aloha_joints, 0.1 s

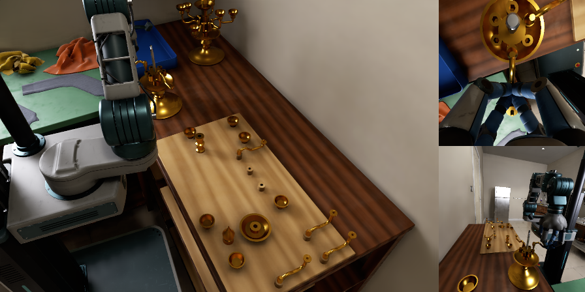R joints 8 -91 33 78 -5 69 -123, 269 427 199, -3 1 -100, -87 -50 2, 1, tips 0 -10 156, 10 0 156, 0 10 155, -10 0 155. Torso joints 593. Base. Camera 223 -656 853, 24 65 -72, 94 -35 -1
[0.143, -1.583, 0.567, 1.360, -0.087, 1.212, -2.143, 0.00, 0.000, -0.010, 0.156, 0.010, 0.000, 0.156, 0.000, 0.010, 0.155, -0.010, 0.000, 0.155, 0.593, 0.000, 0.000, 0.000]

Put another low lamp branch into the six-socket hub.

[0.143, -1.587, 0.570, 1.363, -0.074, 1.207, -2.152, 0.00, 0.000, 0.018, 0.136, -0.028, 0.000, 0.123, 0.000, -0.028, 0.122, 0.027, 0.000, 0.123, 0.593, 0.000, 0.000, 0.000]
